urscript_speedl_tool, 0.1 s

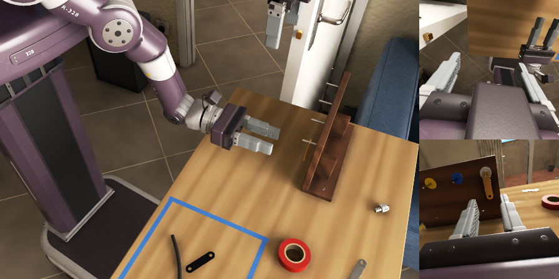R 134 599 521, 90 1 -43, -43 -1 -90, 38. L 157 432 687, 0 100 0, -53 0 -85, 94. Base. Camera 702, 0 75 66, 100 -1 0

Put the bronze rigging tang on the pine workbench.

speedl(in_tool([-0.017, -0.004, 0.108, 0.00, 0.00, 0.00]), a=5) # right
rq_move(168) # right
speedl(in_tool([0.000, 0.000, 0.000, 0.00, 0.00, 0.00]), a=5) # left
rq_move(0) # left
set_base([0.000, 0.000, 0.00])
